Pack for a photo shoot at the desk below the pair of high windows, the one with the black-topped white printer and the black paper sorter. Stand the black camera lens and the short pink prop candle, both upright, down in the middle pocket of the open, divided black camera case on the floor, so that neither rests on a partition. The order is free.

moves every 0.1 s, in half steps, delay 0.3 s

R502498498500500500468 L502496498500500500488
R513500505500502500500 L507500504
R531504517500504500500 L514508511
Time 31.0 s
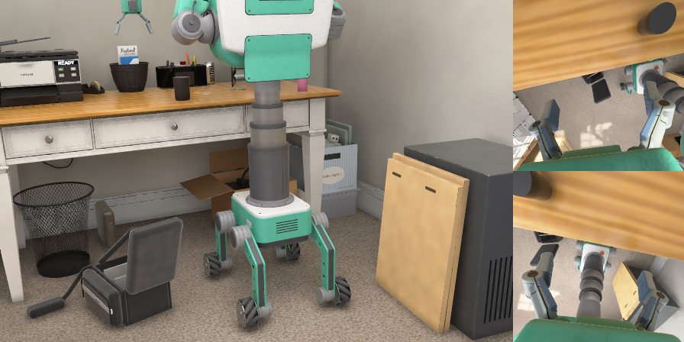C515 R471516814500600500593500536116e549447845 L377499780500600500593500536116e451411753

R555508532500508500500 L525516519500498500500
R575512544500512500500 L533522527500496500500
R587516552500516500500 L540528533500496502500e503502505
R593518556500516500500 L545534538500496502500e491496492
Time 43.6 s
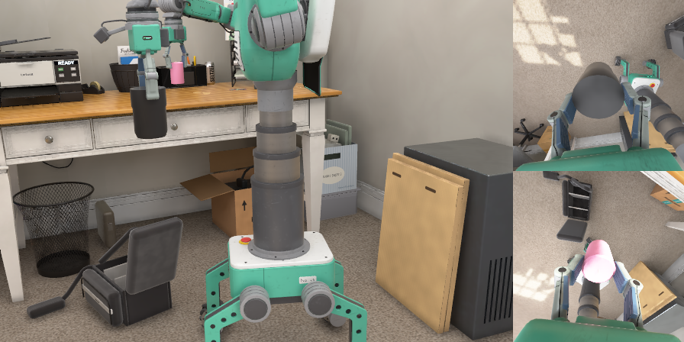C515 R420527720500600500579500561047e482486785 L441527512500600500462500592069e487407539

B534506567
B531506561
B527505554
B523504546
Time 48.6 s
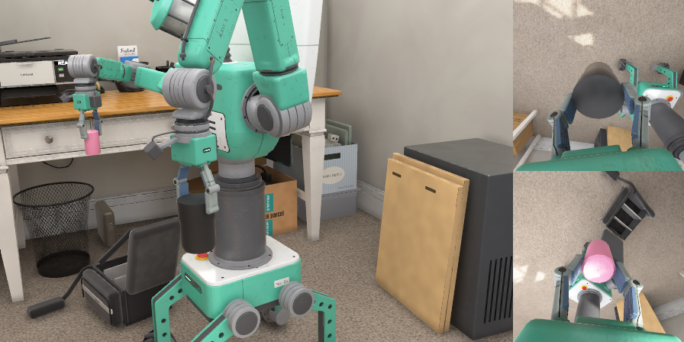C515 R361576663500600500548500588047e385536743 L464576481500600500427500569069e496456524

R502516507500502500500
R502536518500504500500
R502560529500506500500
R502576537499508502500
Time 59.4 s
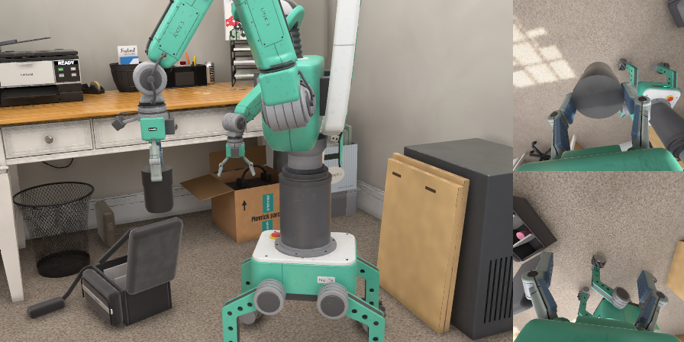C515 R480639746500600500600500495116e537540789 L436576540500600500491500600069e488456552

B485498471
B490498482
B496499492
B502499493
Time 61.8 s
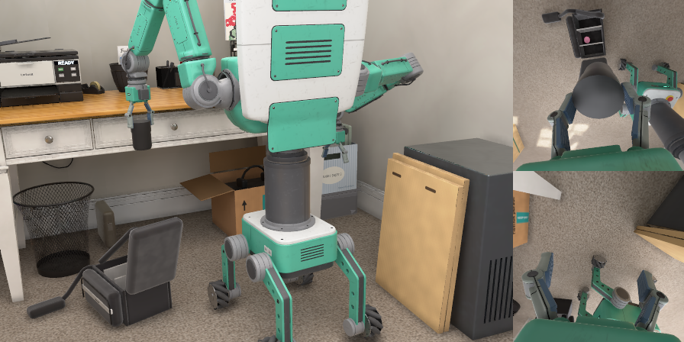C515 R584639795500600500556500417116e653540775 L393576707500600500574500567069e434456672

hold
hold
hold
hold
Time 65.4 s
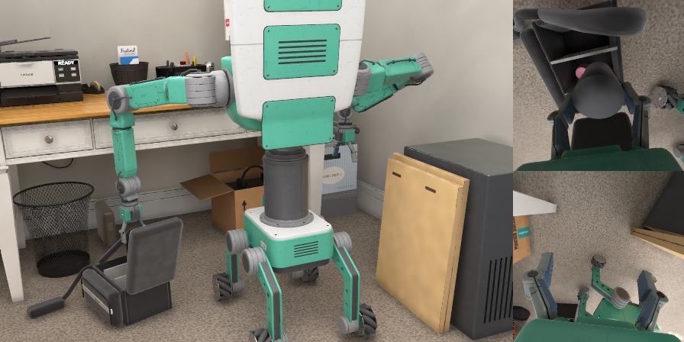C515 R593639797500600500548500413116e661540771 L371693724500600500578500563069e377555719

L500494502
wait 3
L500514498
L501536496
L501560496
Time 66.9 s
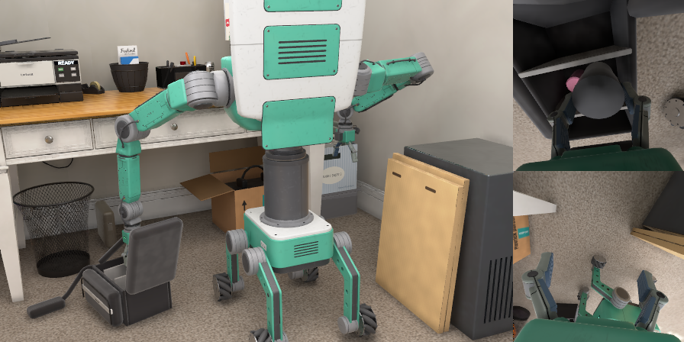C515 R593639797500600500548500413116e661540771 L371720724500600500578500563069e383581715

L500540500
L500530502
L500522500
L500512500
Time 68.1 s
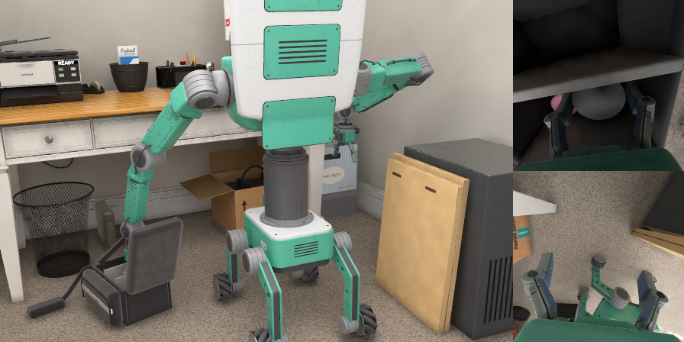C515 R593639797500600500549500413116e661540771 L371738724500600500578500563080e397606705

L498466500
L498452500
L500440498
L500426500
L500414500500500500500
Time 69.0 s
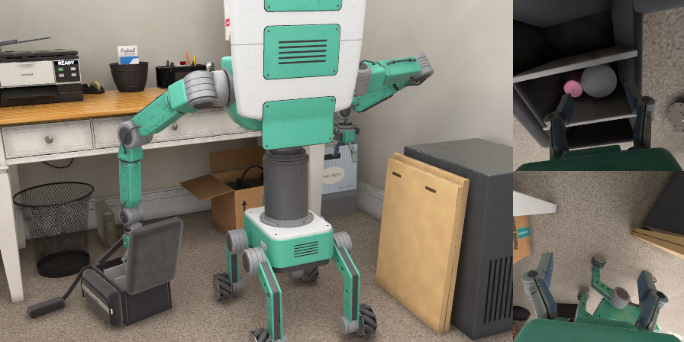C515 R593639797500600500548500413116e661540771 L371721724500600500578500563080e384584714

L500400500
L498396500
L498394500
L500394500
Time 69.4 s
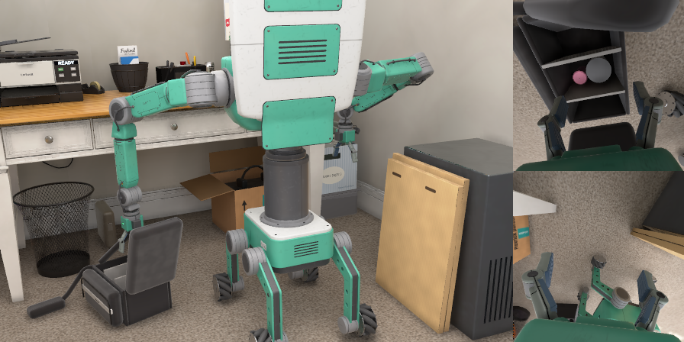C515 R593639797500600500549500413116e660540771 L371701724500600501578500563109e378562718

L500402500
L498414500
L498436500
L500454500
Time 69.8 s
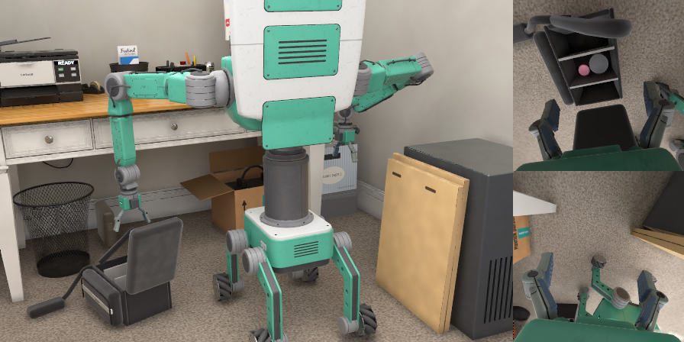C515 R593639797500600500549500413116e661540771 L371679724500600501578500563116e376541719

L500476500
hold
hold
hold
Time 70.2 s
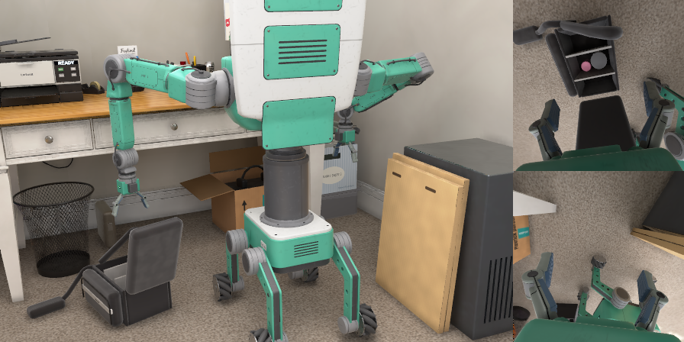C515 R593639797500600500549500413116e661540771 L371665724500600501578500563116e377527718

hold
hold
hold
L498498500
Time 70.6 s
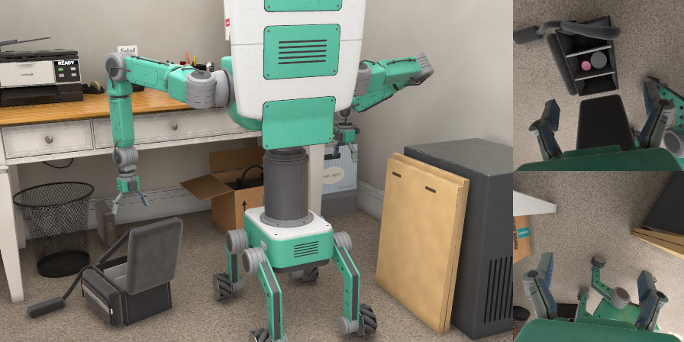C515 R593639797500600500549500413116e661540771 L371664724500600500578500563116e378526718

hold
L500498500
hold
hold
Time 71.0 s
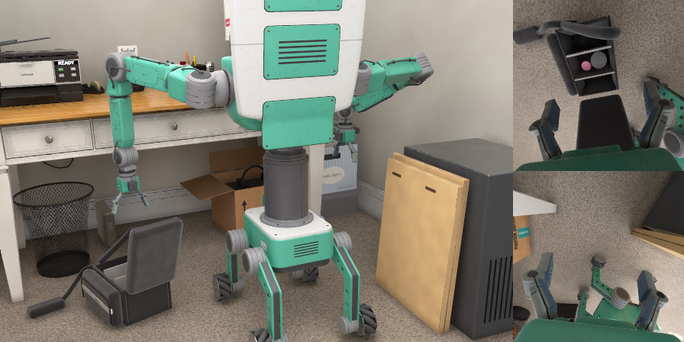C515 R593639797500600500549500413116e661540771 L371664724500600500578500563116e378526719

done
